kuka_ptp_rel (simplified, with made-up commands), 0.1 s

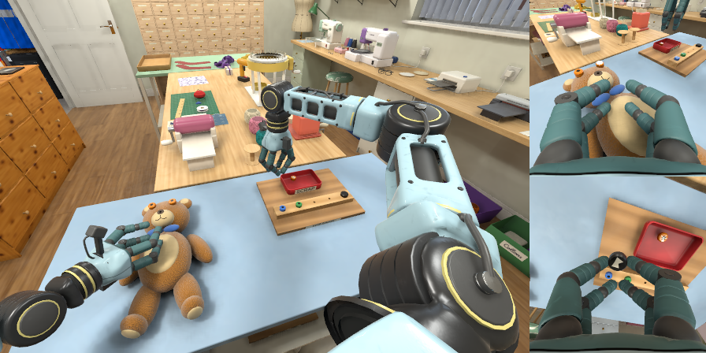R joints 111 70 -113 80 99 -90 109, 480 -469 133, -5 2 -100, -20 -98 -1, 20, tips 19 -18 131, 19 18 131, -19 9 129, -19 -9 129. L joints 98 27 -124 101 119 13 66, 523 -87 118, 39 -85 -34, -91 -42 0, 19, tips 19 18 131, 19 -18 131, -19 -18 131, -19 18 131. Torso joints 643. Base. Head -44 39. Camera 115 -61 553, 55 -54 -64, -70 -72 0

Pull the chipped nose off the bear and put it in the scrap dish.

R: PTP_REL {A1 -0.55, A2 0.96, A3 -0.32, A4 -2.95, A5 -0.07, A6 0.40, A7 -0.68}
R: GRIP(5.0)
L: GRIP(19.9)
